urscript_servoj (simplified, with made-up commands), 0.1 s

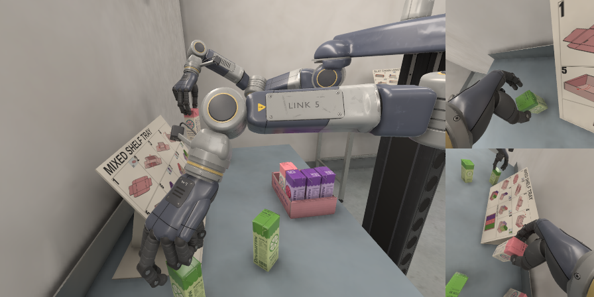R joints 55 85 -47 57 86 -95 -42, 568 -401 1142, 1 0 -100, 74 67 0, 34, tips 14 19 124, 24 68 126, 7 69 126, -10 43 56, -22 42 51. L joints 6 89 -89 36 57 -69 60, 740 124 1014, 0 0 -100, -91 -41 0, 61, tips 15 -9 124, 24 -85 125, 6 -85 125, -10 -40 66, -21 -39 60. Torso joints 606. Base. Camera 754 389 1293, -34 -87 -37, -92 39 -7
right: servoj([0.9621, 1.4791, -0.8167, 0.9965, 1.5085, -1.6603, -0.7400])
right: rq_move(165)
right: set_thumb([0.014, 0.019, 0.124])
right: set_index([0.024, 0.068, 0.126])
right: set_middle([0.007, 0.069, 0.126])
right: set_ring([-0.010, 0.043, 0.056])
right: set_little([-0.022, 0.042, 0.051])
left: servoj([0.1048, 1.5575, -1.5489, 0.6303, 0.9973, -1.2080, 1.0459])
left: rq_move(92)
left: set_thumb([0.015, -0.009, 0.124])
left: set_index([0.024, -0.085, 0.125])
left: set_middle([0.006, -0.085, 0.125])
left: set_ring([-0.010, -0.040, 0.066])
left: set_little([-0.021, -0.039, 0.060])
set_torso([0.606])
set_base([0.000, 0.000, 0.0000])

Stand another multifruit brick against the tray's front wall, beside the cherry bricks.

right: servoj([0.9646, 1.4389, -0.8011, 1.1200, 1.5957, -1.7639, -0.8186])
right: rq_move(204)
right: set_thumb([0.015, 0.031, 0.122])
right: set_index([0.022, 0.061, 0.123])
right: set_middle([0.006, 0.063, 0.123])
left: servoj([0.1036, 1.5290, -1.5535, 0.6300, 0.9785, -1.1840, 1.0566])
left: rq_move(147)
left: set_thumb([0.015, -0.020, 0.124])
left: set_index([0.024, -0.073, 0.125])
left: set_middle([0.006, -0.073, 0.125])
set_base([0.000, 0.000, 0.0002])
